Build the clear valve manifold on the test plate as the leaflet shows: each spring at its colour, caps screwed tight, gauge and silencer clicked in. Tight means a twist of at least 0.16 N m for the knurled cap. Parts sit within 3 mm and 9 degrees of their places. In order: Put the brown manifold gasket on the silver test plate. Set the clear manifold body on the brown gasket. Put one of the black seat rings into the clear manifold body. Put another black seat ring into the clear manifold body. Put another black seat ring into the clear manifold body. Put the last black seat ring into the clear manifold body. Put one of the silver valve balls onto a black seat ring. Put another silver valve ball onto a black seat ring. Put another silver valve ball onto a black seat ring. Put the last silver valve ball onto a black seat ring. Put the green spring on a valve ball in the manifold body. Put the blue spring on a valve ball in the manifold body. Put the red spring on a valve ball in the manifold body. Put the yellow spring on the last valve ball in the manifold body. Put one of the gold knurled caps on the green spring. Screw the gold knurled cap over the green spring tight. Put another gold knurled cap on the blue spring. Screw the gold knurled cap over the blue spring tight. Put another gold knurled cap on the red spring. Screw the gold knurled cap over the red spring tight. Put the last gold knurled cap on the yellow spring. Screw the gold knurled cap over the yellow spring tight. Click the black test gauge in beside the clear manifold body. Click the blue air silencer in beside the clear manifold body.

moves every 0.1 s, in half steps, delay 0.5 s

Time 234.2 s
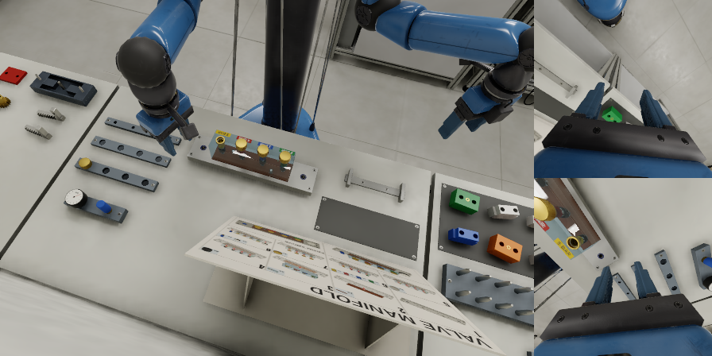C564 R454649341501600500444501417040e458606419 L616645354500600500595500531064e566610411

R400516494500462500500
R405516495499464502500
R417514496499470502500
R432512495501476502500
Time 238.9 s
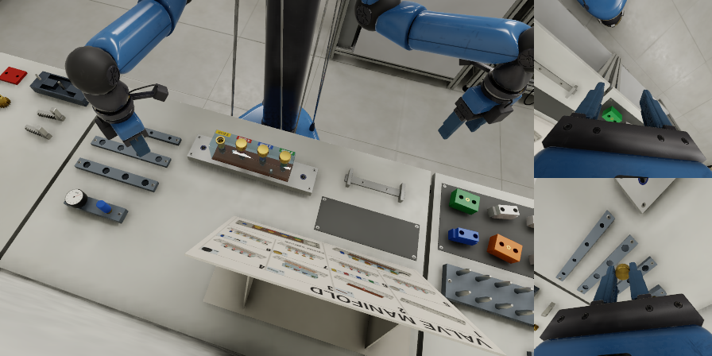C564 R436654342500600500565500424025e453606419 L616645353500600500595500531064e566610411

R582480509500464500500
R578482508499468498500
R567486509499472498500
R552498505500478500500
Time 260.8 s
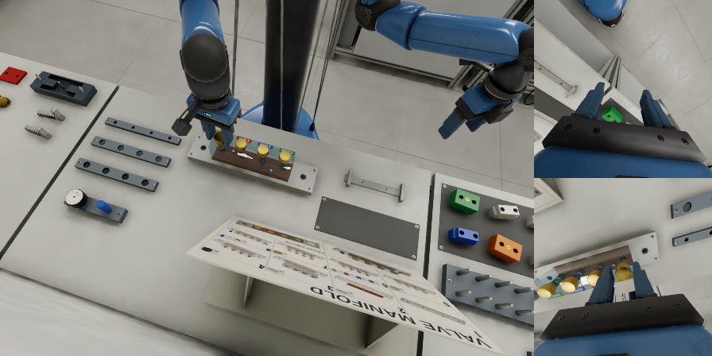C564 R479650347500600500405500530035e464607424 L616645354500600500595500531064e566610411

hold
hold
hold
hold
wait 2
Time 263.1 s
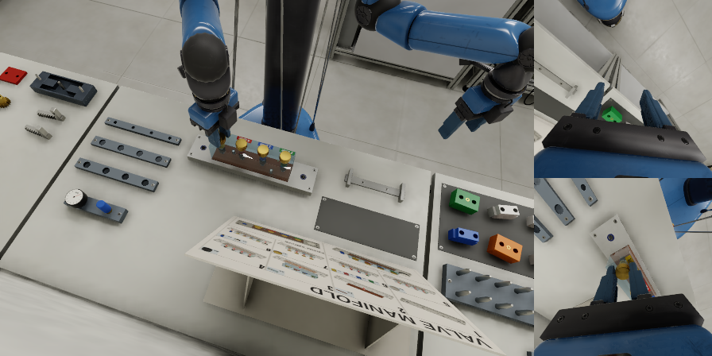C564 R479650347500600500568500573025e464607424 L616645354500600500595500531064e566610411

R500500500500608500500
R500500500500608500500
R500500500500608500500
R500500500500608500500
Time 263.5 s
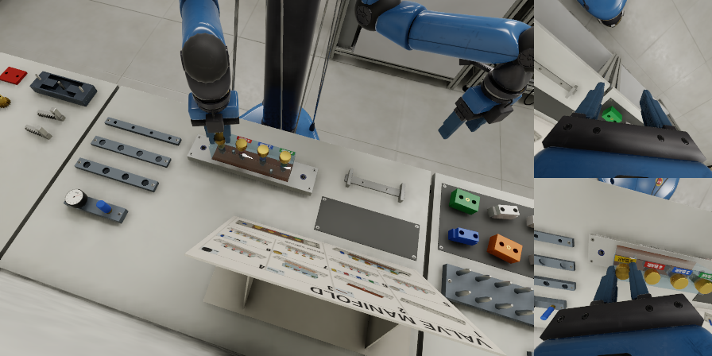C564 R479650347500600500600500500025e464607423 L616645354500600500595500531064e566610411

R500500500500608500500
R500500500500608500500
R500500500500610500500
R500500500500610500500
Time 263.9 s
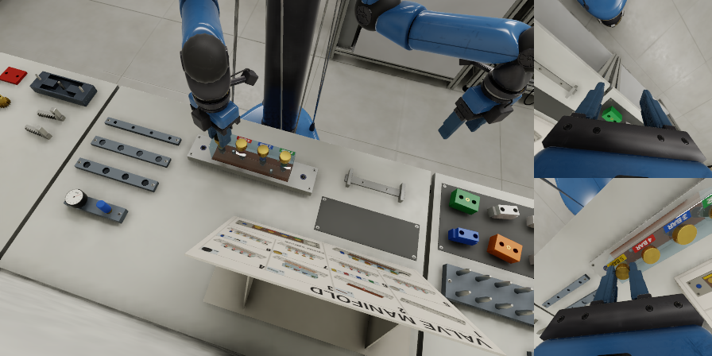C564 R479650347500600501568500426025e464607423 L616645354500600500595500531064e566610411

R500500500498610501500
R498502501500610500500
R500502500500602500510
R498500501500564500509
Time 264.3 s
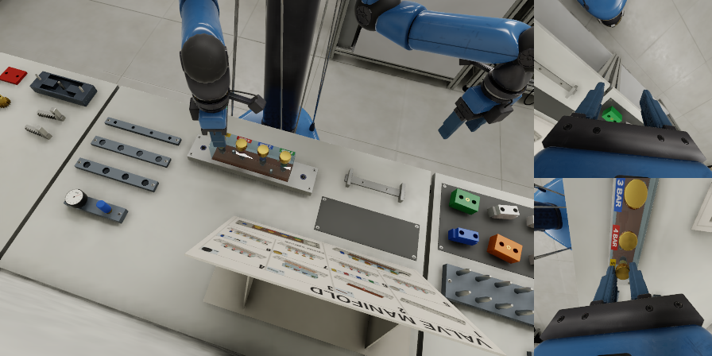C564 R479650347500600501493501400025e464607423 L616645354500600500595500531064e566610411

R500500500500524500500
hold
R500500500
hold
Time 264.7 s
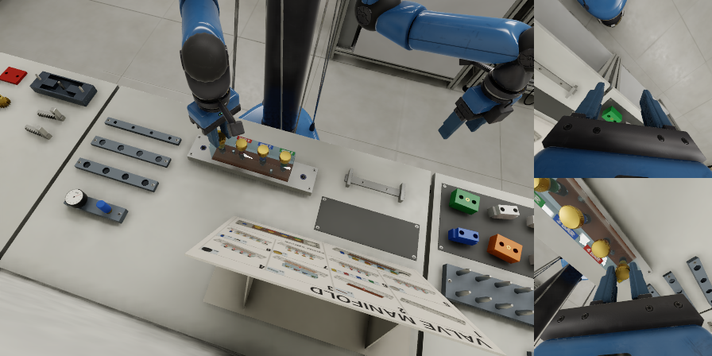C564 R479650347501600500422500438026e464607424 L616645354500600500595500531064e566610411

hold
hold
R500486500
R496474499
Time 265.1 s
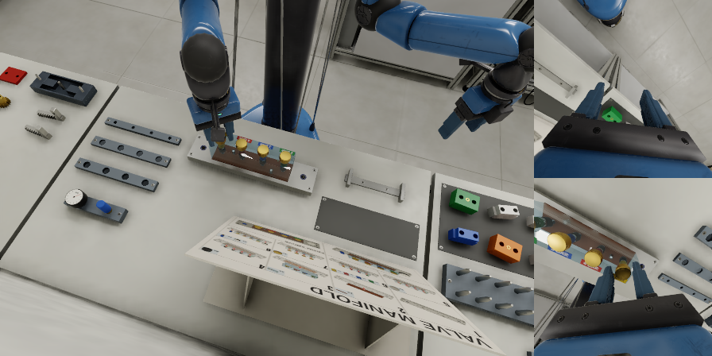C564 R479650347500600500407500462035e464607424 L616645354500600500595500531064e566610411

R481476491500494500500
R462486484500488500500
R438496473500480500500
R418504464500474500520
R406510459500470500500
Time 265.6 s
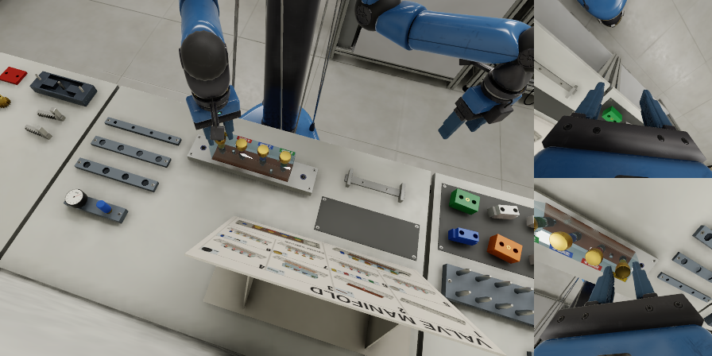C564 R479648347500600500407500462035e464607424 L616645354500600500595500531064e566610411

R402512458501468502500
R402512458501468502500
R402512458498468501500
R400512459498468501500
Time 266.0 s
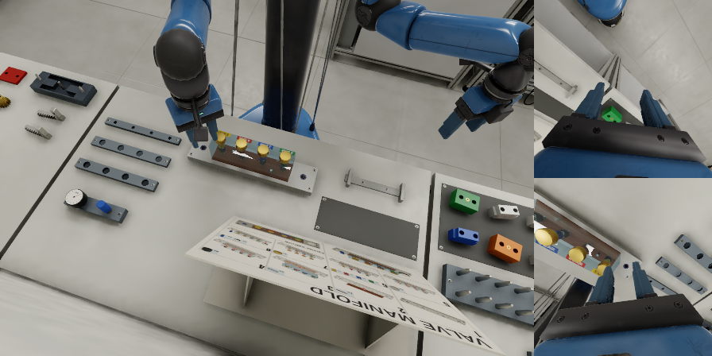C564 R469646342501600500412500452035e462606420 L616645354500600500595500531064e566610411

R402510458499468502500
R401510456501468502500
R401512456500468500500
R404512458498468501500
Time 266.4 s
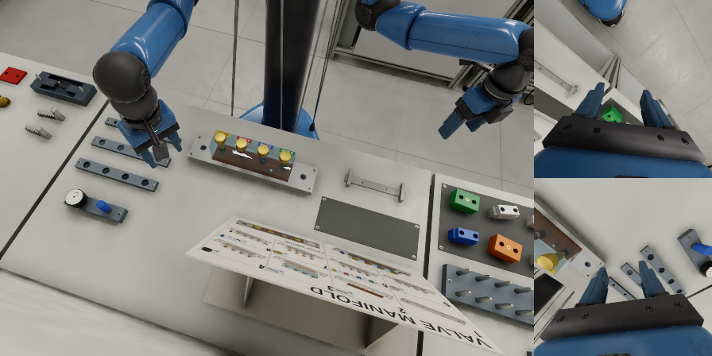C564 R447649333501600500427501432055e456604412 L616645354500600500595500531064e566610411

R409510460498470501500
R421508467499474502500
R435508471499478502500
R454510478498484501500
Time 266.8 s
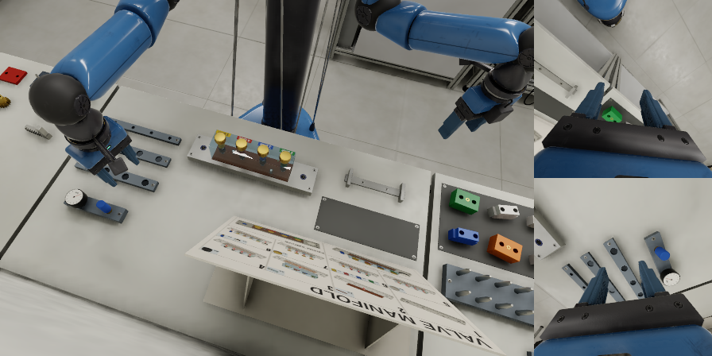C564 R425652324501600501445501416055e448598402 L616645354500600500595500531064e566610411

R468510484500490500500
R483512493
R495510497498498501500
hold
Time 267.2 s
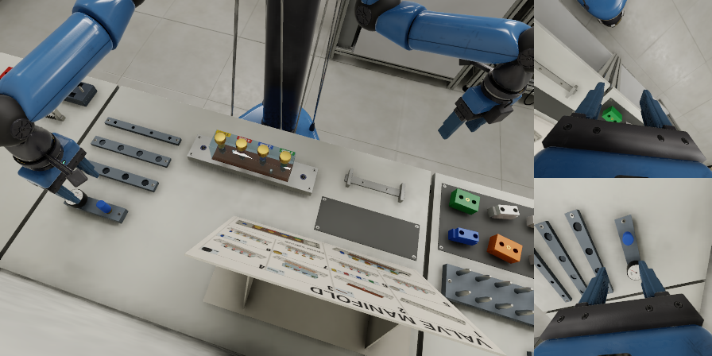C564 R406654316500600500465501406055e437587390 L616645353500600500595500531064e566610411

hold
hold
R500500500
hold
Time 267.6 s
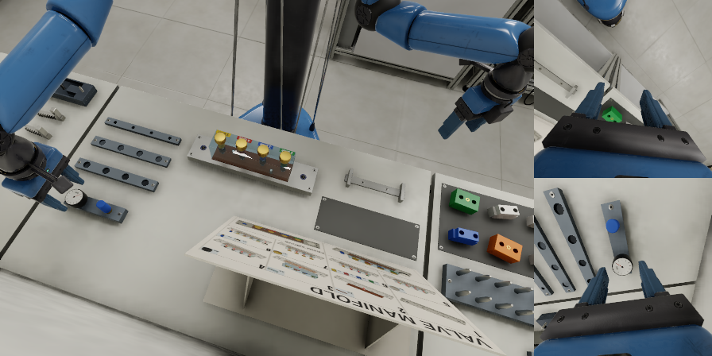C564 R400657313501600501471501404055e432579383 L616645353500600500595500531064e566610411

R500502500
R500510500
R500520500
R500524500
R500524500
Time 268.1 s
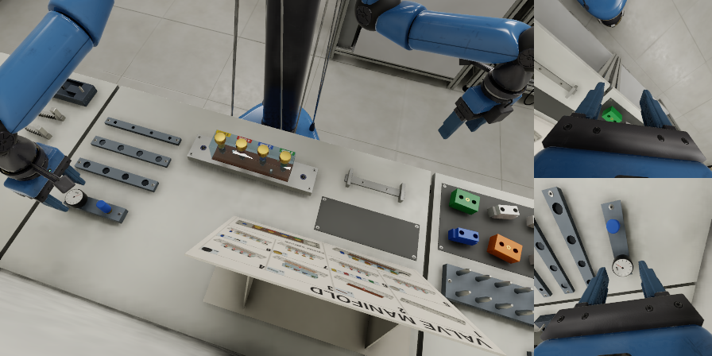C564 R400657313501600500471500404055e432579384 L616645354500600500595500531064e566610411

R500516500
R501510502
hold
hold
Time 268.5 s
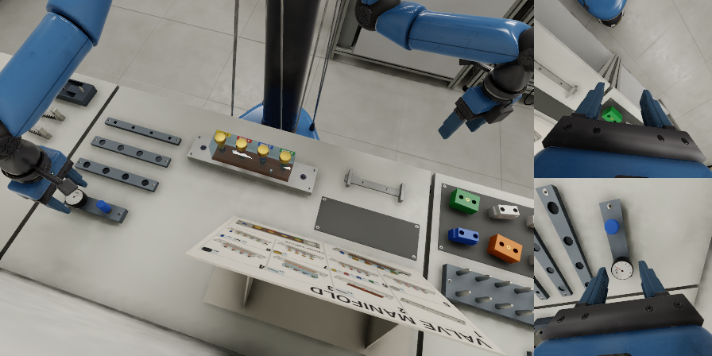C564 R400661313501600500471500404055e431578383 L616645354500600500595500531064e566610411

R500498500501500502460
R500500500501500502460
R500500500500500500460
hold
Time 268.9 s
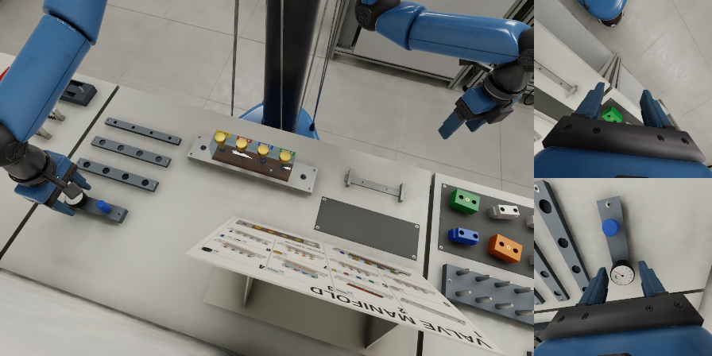C564 R400664313501600500471500404055e430576381 L616645353500600500595500531064e566610411

R500498500500500500460
R500500500500500500461
hold
hold
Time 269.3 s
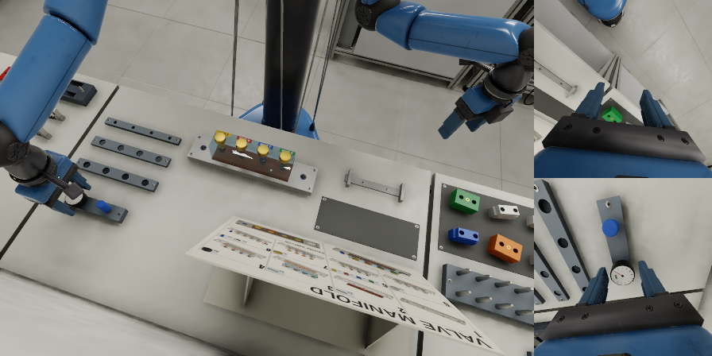C564 R400664313500600500471500404055e431575381 L616645354500600500595500531064e566610411

hold
hold
hold
R500482500
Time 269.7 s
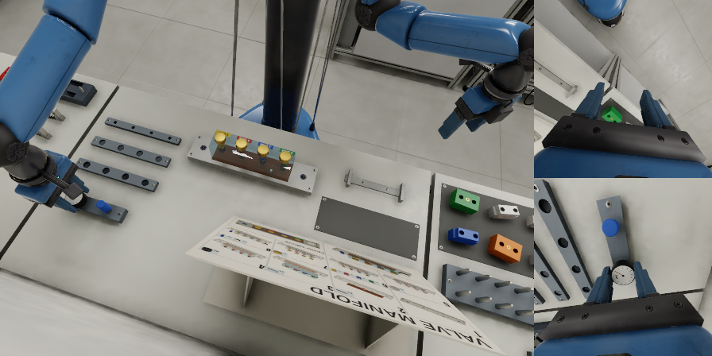C564 R400664313500600500471500404039e430575381 L616645354500600500595500531064e566610411

R504462501
R528456504
R557458508
R586468514
R603478517
R611486517
R611486517
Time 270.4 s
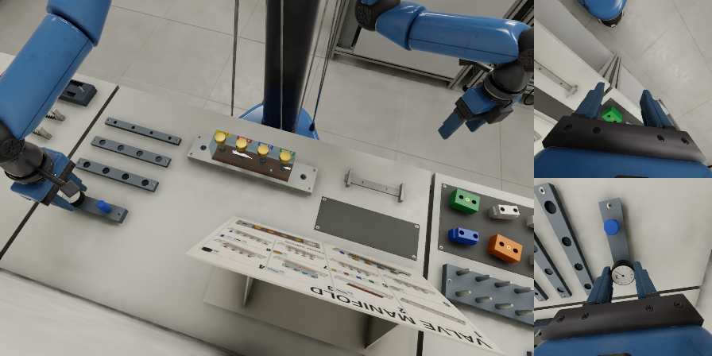C564 R401660313500600500471500404039e432579383 L616645353500600500595500531064e566610411

R611486517
R609486515
R609486515
R611486517
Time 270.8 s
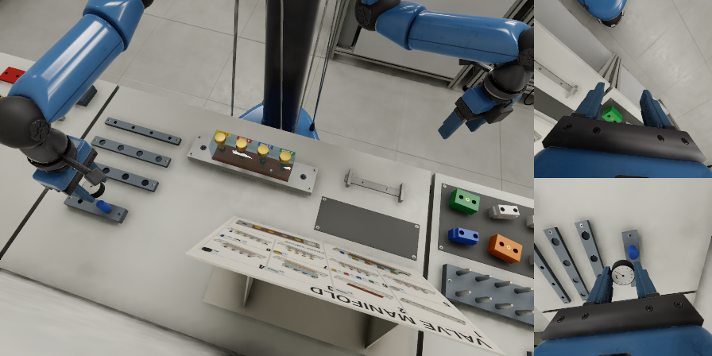C564 R417653315500600500471500404039e442590392 L616645354500600500595500531064e566610411

R611484517
R610484517
R609484515
R607486516
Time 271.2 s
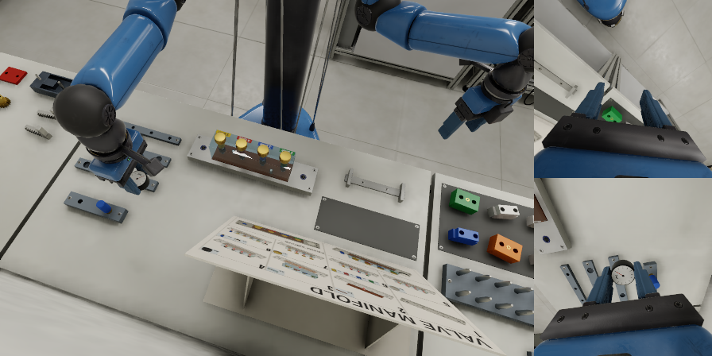C564 R441650319499600500471500404039e453596398 L616645354500600500595500531064e566610411

R607484516
R609484515
R609484515
R609484515
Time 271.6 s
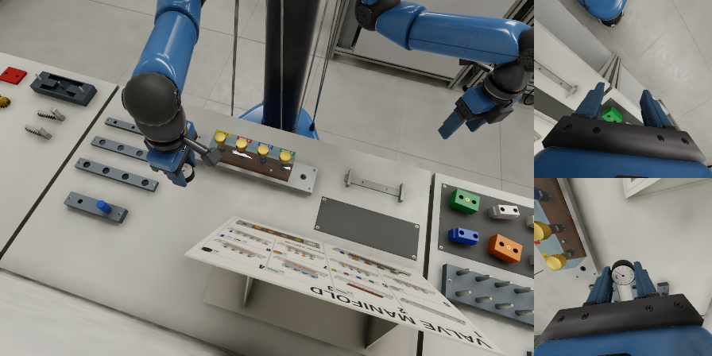C564 R466646322499600500471500404039e462598401 L616645354500600500595500531064e566610411

R609484515
R605486517
R594498516
R583514513
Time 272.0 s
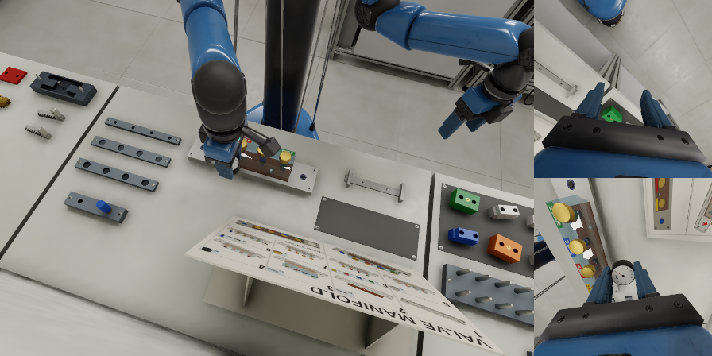C564 R490643326499600500471500404039e471598402 L616645354500600500595500531064e566610411

R561542507
R537566506
R518568503
R507556502
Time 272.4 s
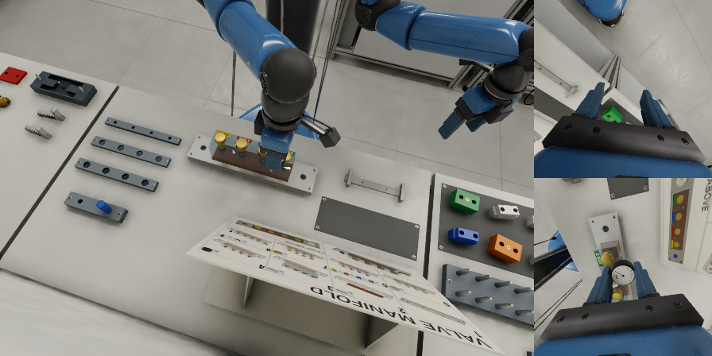C564 R514640329499600500471500404039e481595401 L616645354500600500595500531064e566610411

R501536502
R500520500
hold
R500500500
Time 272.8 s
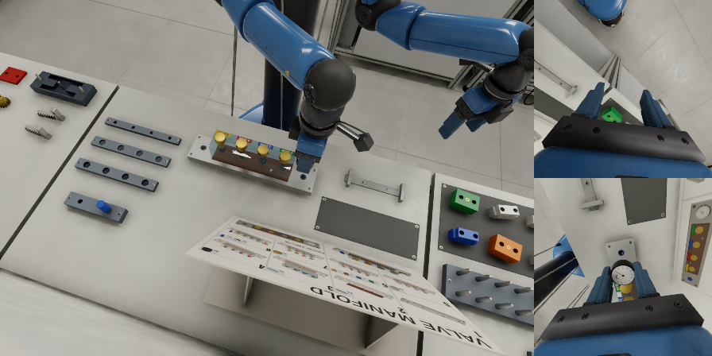C564 R528649332499600501471500404039e487592400 L617645354500600500595500531064e566610411

hold
R498500501
hold
hold
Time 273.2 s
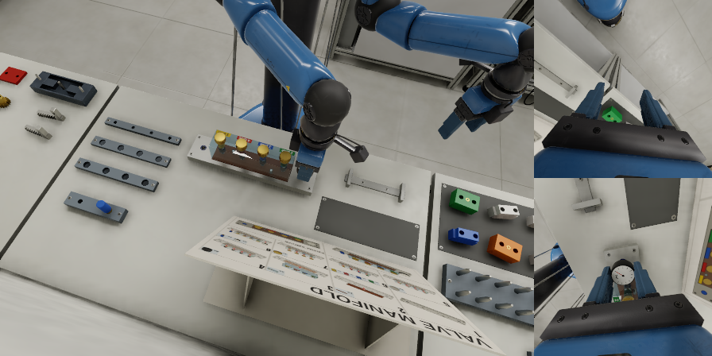C564 R529658332500600500471500404039e488592400 L616645354500600500595500531064e566610411

R500506500
R502514499
R502516499
R500512500
hold
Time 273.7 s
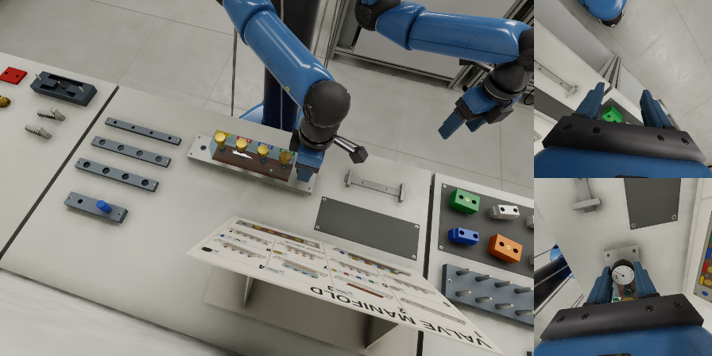C564 R529658332500600500471500404039e488592400 L616645354500600500595500531064e566610411

R500502500
hold
hold
R500506500
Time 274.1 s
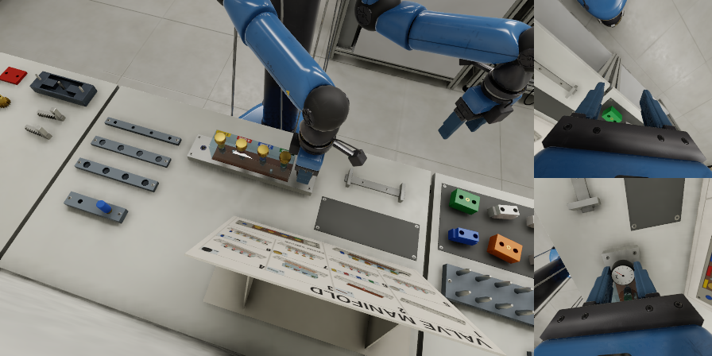C564 R529661332500600500471500404039e488592399 L616645354500600500595500531064e566610411

R500514500
R500516500
R500512500
R500518500
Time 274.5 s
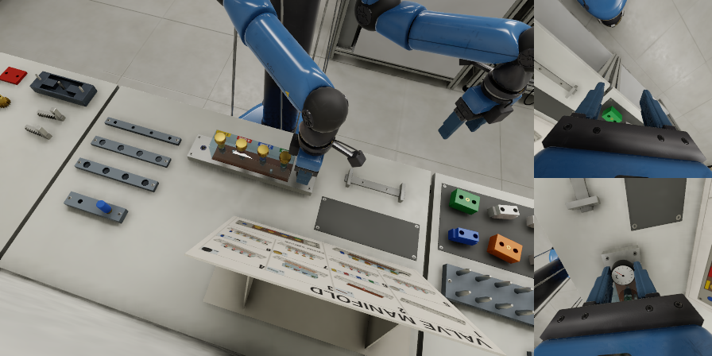C564 R529661332500600500471500404039e488592399 L616645354500600500595500531064e566610411

R500522500
hold
hold
R499512498
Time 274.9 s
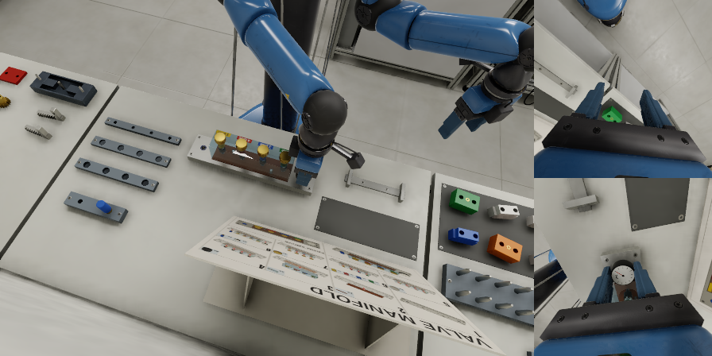C564 R529663332500600500471500404039e488591399 L616645354500600500595500531064e566610411

R499504498
R499498498
R499492498
hold
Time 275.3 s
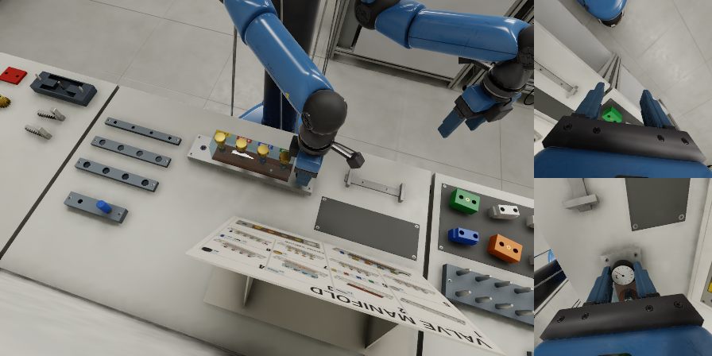C564 R529663332500600500471500404039e489591398 L616645354500600500595500531064e566610411

hold
hold
hold
R499494498
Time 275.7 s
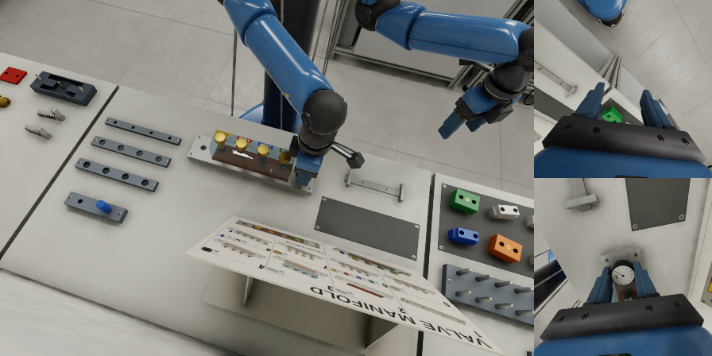C564 R529663332500600500471500404039e488592399 L617646354500600500595500531064e566610411

R499498498499500498514
hold
hold
hold
hold
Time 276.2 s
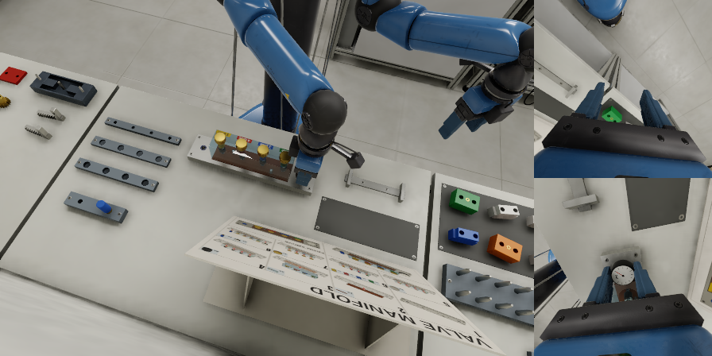C564 R529663332500600500471500404039e488592399 L617645353500600500595500531064e566610411

hold
hold
R501480502
R498458501
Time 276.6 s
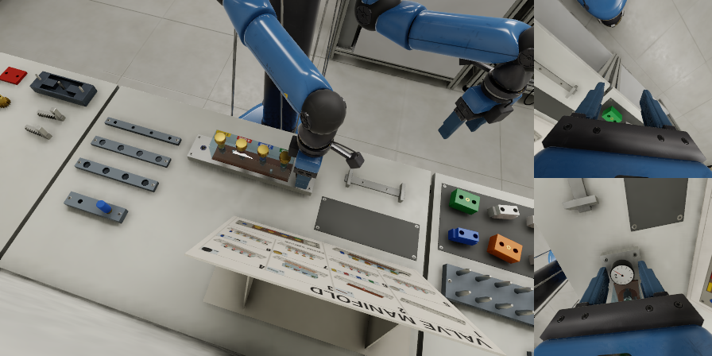C564 R529663331500600500471500404053e488592399 L616645354500600500595500531064e566610411

R494434500500498500500
R485420498501494502500
R467428493501486502500
R447450489502478499500
R426478484502472499500
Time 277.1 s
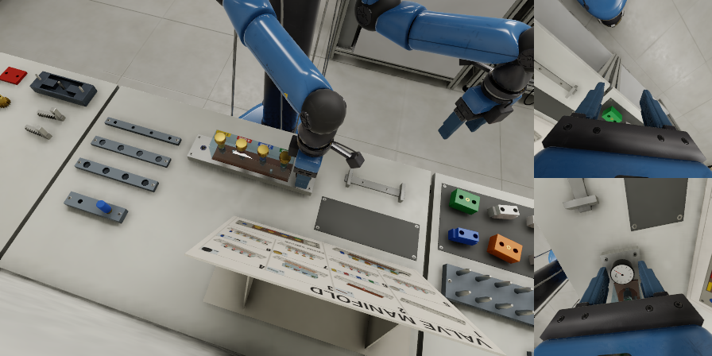C564 R529662331500600500471500404053e488592399 L616645354500600500595500531064e566610411

R413500482501466502480
R407510482501464502500
R406508480500462500500
R406508480500462500500
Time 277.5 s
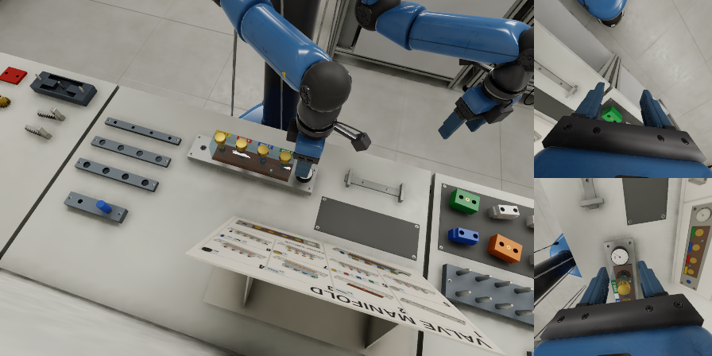C564 R525646331500600499476499403053e486593400 L616645354500600500595500531064e566610411

R408508479501462502500
R406508480501462502500
R406508480500462500500
R406508480500462500500
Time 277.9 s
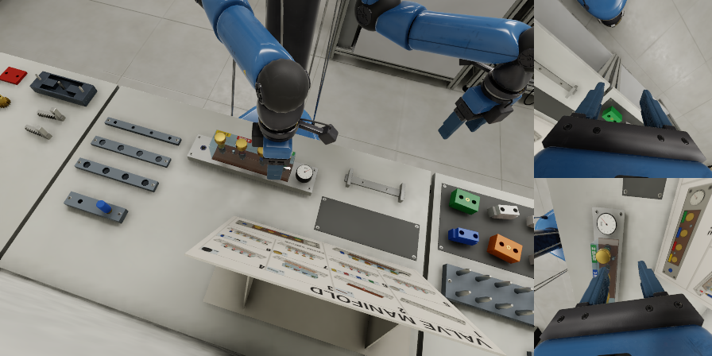C564 R507644327500600500501500400046e478596401 L616645354500600500595500531064e566610411

R406508480498462501500
R406508480498462501500
R406508480501462502500
R406506480501462502500
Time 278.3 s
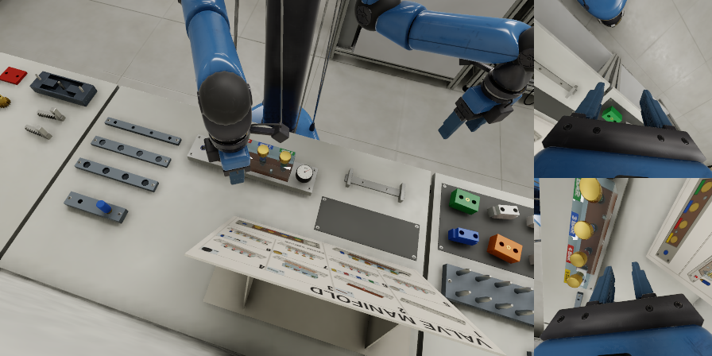C564 R487646322500600500530500405033e470597400 L616645354500600500595500531064e566610411

R406508480500462500500
R406508480498462501500
R406508480499462502500
R406506480501462502500
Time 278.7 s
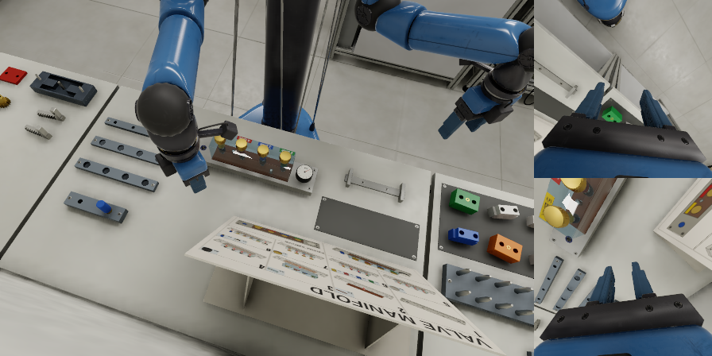C564 R466648318501600500556500417033e462596398 L616645354500600500595500531064e566610411

R411506481500464500500
R422506484498468501500
R433508487498472501500
R449508490500480500500
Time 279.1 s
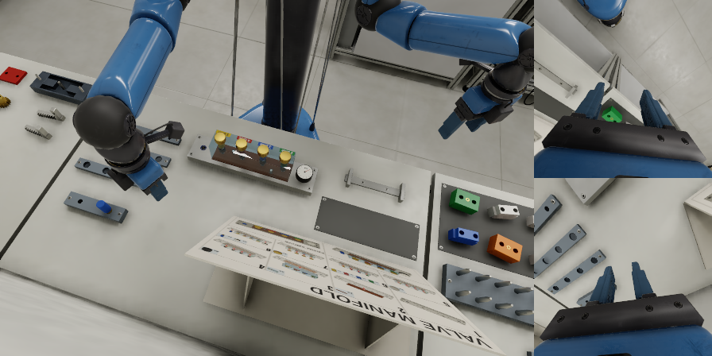C564 R445650313501600500577500437033e454593393 L616645354500600500595500531064e566610411

R464508492501486502500
R482510497
R496512499
hold
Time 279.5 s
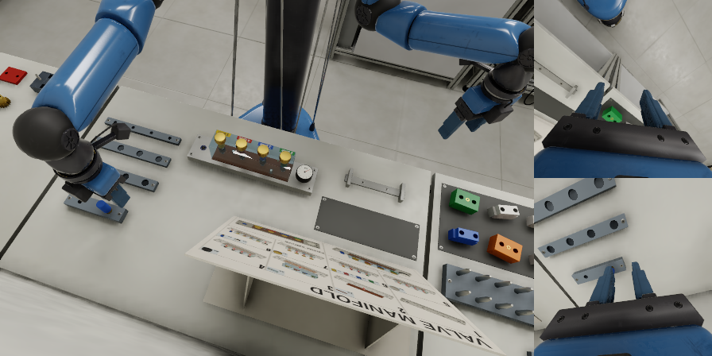C564 R426652309500600500592500460033e445586387 L616645354500600500595500531064e566610411

hold
hold
hold
R501510502
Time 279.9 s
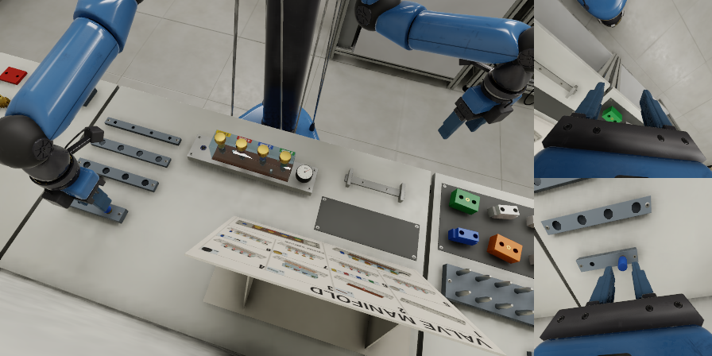C564 R417654308500600500596500471033e440582383 L616645354500600500595500531064e566610411

R499522504
R499526504
R501522502
R500516500
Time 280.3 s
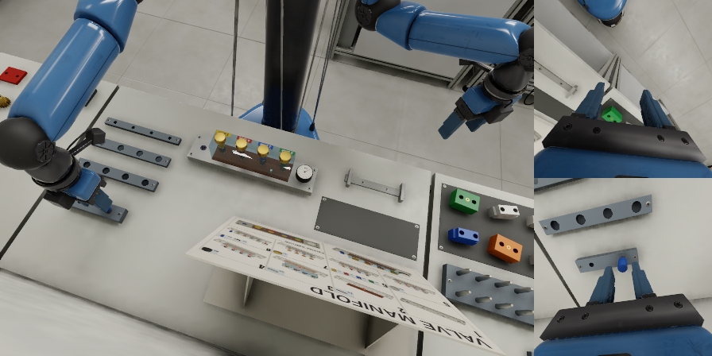C564 R417655307500600500596500471033e440581382 L616645354500600500595500531064e566610411

R500510500
R499504498
hold
hold
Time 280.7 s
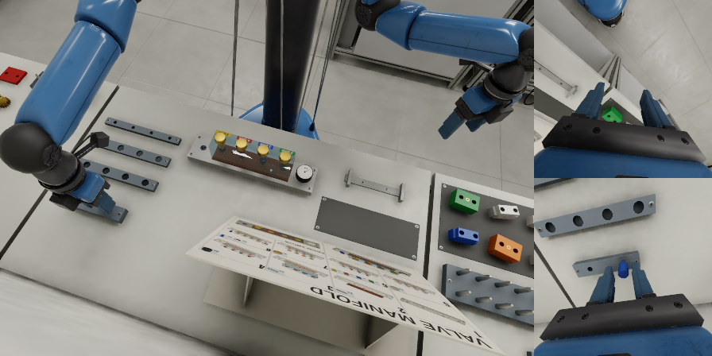C564 R417660308500600500596500471033e440581382 L616645354500600500595500531064e566610411

R501500502499498498468
hold
R500500500500500500500
hold
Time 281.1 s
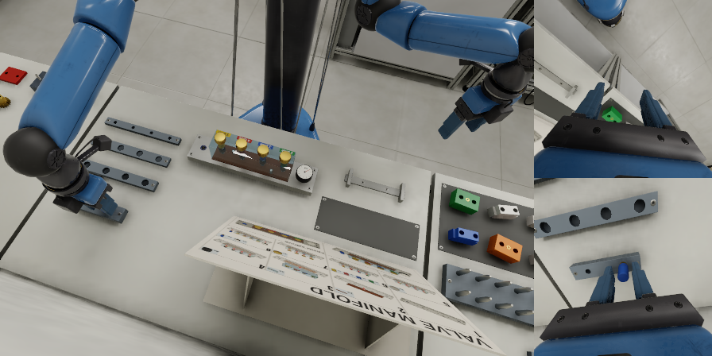C564 R417662308500600500596500471033e440580381 L616645354500600500595500531064e566610411

hold
hold
hold
hold
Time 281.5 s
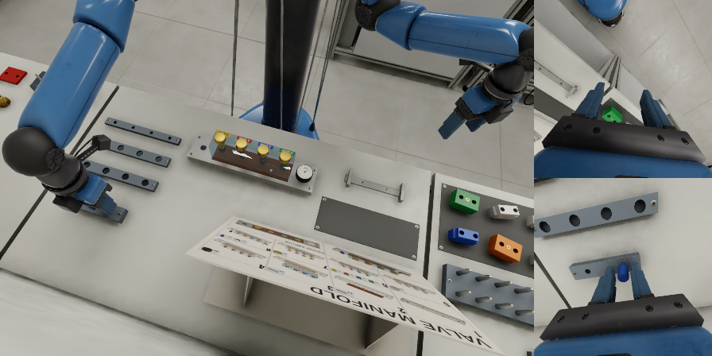C564 R417662308500600500596500471022e440580381 L616645354500600500595500531064e566610411

R501484502
R503470503
R515470514
R531478528
R554486547
R573492562
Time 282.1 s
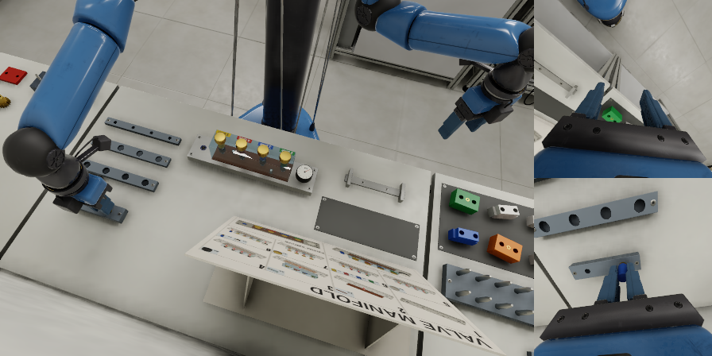C564 R417662308500600500596500471017e440579381 L616645354500600500595500531064e566610411

R582496571
R582496572
R582498572
R582498571
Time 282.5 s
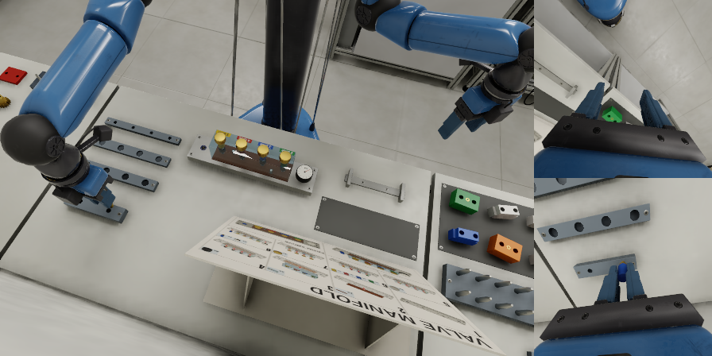C564 R421656311500600500596500471017e443586387 L616645353500600500595500531064e566610411

R582498571
R579498568
R571500562
R562500553
